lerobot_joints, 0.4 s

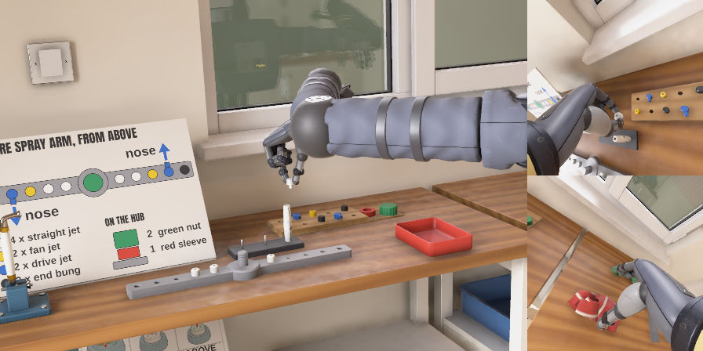R joints 87 40 -62 108 -118 98 -122, 559 -155 1052, 0 0 -100, 100 0 0, 96, tips 15 -12 123, 21 106 124, 4 106 125, -13 107 122, -28 104 102. L joints 87 57 -84 76 56 -74 60, 655 463 934, 0 0 -100, -79 -61 0, 3, tips 15 -34 124, 16 -60 126, 7 -44 65, -10 -41 58, -22 -40 52. Torso joints 615. Base. Camera -806 761 1314, 96 -16 -24, -18 -98 -6
{"right_j1.pos": 87.4, "right_j2.pos": 40.0, "right_j3.pos": -62.4, "right_j4.pos": 107.8, "right_j5.pos": -118.1, "right_j6.pos": 98.2, "right_j7.pos": -121.6, "right_grip.pos": 100, "right_thumb_x.pos": 15.0, "right_thumb_y.pos": -12.0, "right_thumb_z.pos": 123.1, "right_index_x.pos": 21.1, "right_index_y.pos": 105.6, "right_index_z.pos": 124.2, "right_middle_x.pos": 4.0, "right_middle_y.pos": 106.3, "right_middle_z.pos": 125.3, "right_ring_x.pos": -12.5, "right_ring_y.pos": 106.7, "right_ring_z.pos": 121.6, "right_little_x.pos": -28.1, "right_little_y.pos": 104.4, "right_little_z.pos": 102.2, "left_j1.pos": 87.4, "left_j2.pos": 57.3, "left_j3.pos": -83.5, "left_j4.pos": 76.5, "left_j5.pos": 56.0, "left_j6.pos": -74.3, "left_j7.pos": 60.2, "left_grip.pos": 3, "left_thumb_x.pos": 15.4, "left_thumb_y.pos": -34.1, "left_thumb_z.pos": 124.2, "left_index_x.pos": 16.2, "left_index_y.pos": -59.8, "left_index_z.pos": 125.6, "left_middle_x.pos": 6.6, "left_middle_y.pos": -44.0, "left_middle_z.pos": 65.2, "left_ring_x.pos": -9.7, "left_ring_y.pos": -41.0, "left_ring_z.pos": 57.5, "left_little_x.pos": -21.5, "left_little_y.pos": -40.4, "left_little_z.pos": 52.3, "t1.pos": 615.4, "forward.pos": 0.0, "left.pos": 0.0, "turn_left.pos": 0.0}

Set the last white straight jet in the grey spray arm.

{"right_j1.pos": 87.4, "right_j2.pos": 40.0, "right_j3.pos": -62.5, "right_j4.pos": 107.8, "right_j5.pos": -118.1, "right_j6.pos": 98.2, "right_j7.pos": -121.6, "right_grip.pos": 100, "right_thumb_x.pos": 14.9, "right_thumb_y.pos": -12.0, "right_thumb_z.pos": 123.1, "right_index_x.pos": 21.1, "right_index_y.pos": 105.6, "right_index_z.pos": 124.3, "right_middle_x.pos": 3.9, "right_middle_y.pos": 106.3, "right_middle_z.pos": 125.3, "right_ring_x.pos": -12.6, "right_ring_y.pos": 106.7, "right_ring_z.pos": 121.6, "right_little_x.pos": -28.2, "right_little_y.pos": 104.3, "right_little_z.pos": 102.2, "left_j1.pos": 85.2, "left_j2.pos": 74.4, "left_j3.pos": -81.0, "left_j4.pos": 94.4, "left_j5.pos": 58.0, "left_j6.pos": -74.4, "left_j7.pos": 59.1, "left_grip.pos": 0, "left_thumb_x.pos": 16.4, "left_thumb_y.pos": -45.9, "left_thumb_z.pos": 120.2, "left_index_x.pos": 17.8, "left_index_y.pos": -48.1, "left_index_z.pos": 121.7, "left_middle_x.pos": 6.6, "left_middle_y.pos": -45.0, "left_middle_z.pos": 62.5, "left_ring_x.pos": -9.8, "left_ring_y.pos": -41.2, "left_ring_z.pos": 56.9, "left_little_x.pos": -21.4, "left_little_y.pos": -41.0, "left_little_z.pos": 51.0, "t1.pos": 615.4, "forward.pos": 0.1, "left.pos": 0.0, "turn_left.pos": 0.0}
